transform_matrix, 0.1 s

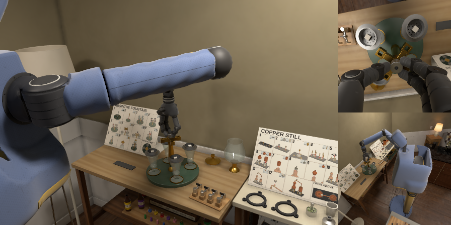R 757 -332 248, 0 0 -100, 43 90 0, 16, tips 0 -19 176, 15 20 178, -15 19 178. Base. Camera -539 -864 891, 87 36 -35, 36 -93 -6
matrix: -0.902 0.432 0.001 0.757 0.432 0.902 0.003 -0.332 0.000 0.003 -1.000 0.248; gripper: 0.016; thumb: 0.000 -0.019 0.176; index: 0.015 0.020 0.178; middle: -0.015 0.019 0.178
base: 0.000 0.000 0.000

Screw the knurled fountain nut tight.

matrix: -0.648 0.762 0.001 0.755 0.762 0.648 -0.005 -0.332 -0.005 -0.002 -1.000 0.249; gripper: 0.001; thumb: 0.000 -0.008 0.172; index: 0.015 0.009 0.174; middle: -0.015 0.011 0.175
